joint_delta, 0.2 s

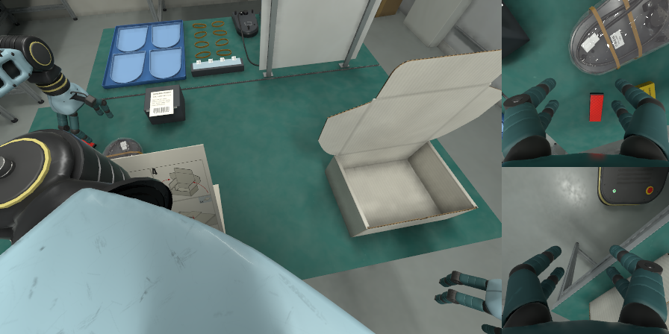R joints 105 89 -124 132 77 -76 -45, 330 -323 97, 0 0 -100, 0 100 0, 67, tips 18 -41 131, 19 42 132, -19 41 131, -19 -41 131. L joints 97 122 -106 88 88 -80 -16, 189 665 108, 0 -2 -100, -95 -30 0, 82, tips 19 49 131, 19 -49 131, -19 -50 131, -19 49 131. Torso joints 667. Base. Head 35 60. Camera 106 39 601, 41 29 -87, 57 -82 0

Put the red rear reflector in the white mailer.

R502501502501502496500501t500500500i500499500m500500500r500500500 L535466464319515513356501t500500500i500500500m500500500r500500500 T498 B500500500
